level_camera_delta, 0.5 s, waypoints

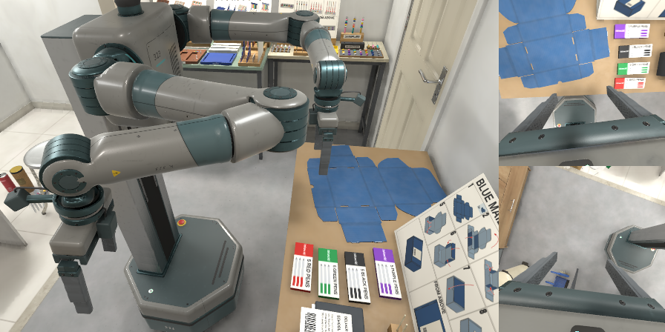R -306 527 330, -17 98 -6, -2 5 100, 121. L 195 599 756, 0 100 -6, -6 -6 -100, 122. Base. Camera 1590, -2 64 77, 100 4 0

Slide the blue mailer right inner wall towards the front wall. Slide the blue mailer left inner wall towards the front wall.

R505420444503427592471 L557535574480460501483 B500500500
